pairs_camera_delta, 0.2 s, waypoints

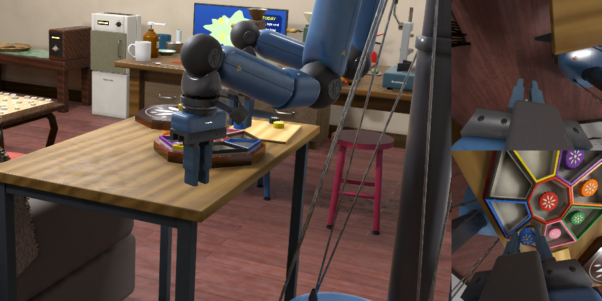R 37 -76 1802, -5 96 27, -87 -17 46, 33. L -53 49 1263, -5 96 26, 72 -15 68, 16. Base. Camera 480, 5 -96 -26

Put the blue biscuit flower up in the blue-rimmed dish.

R: position x=+5 y=+11 z=-38 rotation rx=-0.1 ry=-6.8 rz=-1.8 grip=-1 | L: position x=+0 y=+1 z=+0 rotation rx=-0.1 ry=-0.7 rz=-0.4 | base forward=+0 left=+0 turn_left=+0.1
